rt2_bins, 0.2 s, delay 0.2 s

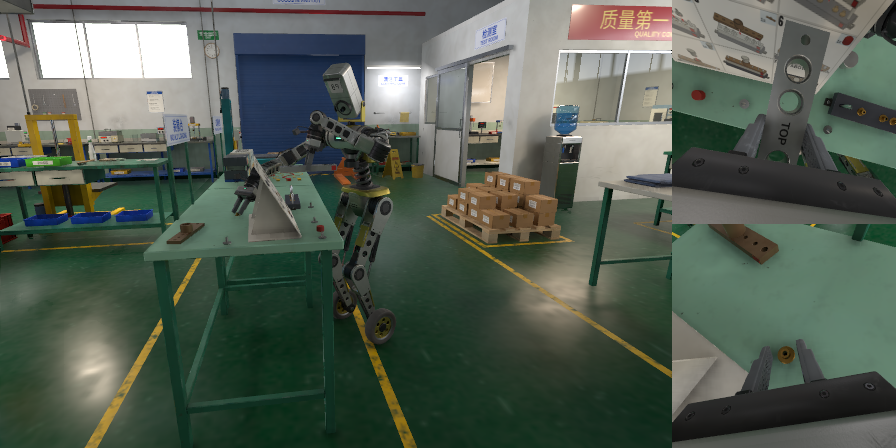R 706 4 20, 65 23 -73, 33 -94 0, 34. L 464 229 220, 23 -10 -97, -41 -91 0, 50. Base. Camera 1352 1662 424, -56 -78 -26, -81 59 -2

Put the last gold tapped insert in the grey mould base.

0 128 128 129 128 128 128 254 128 128 128 128 128 128 167 128 128 128
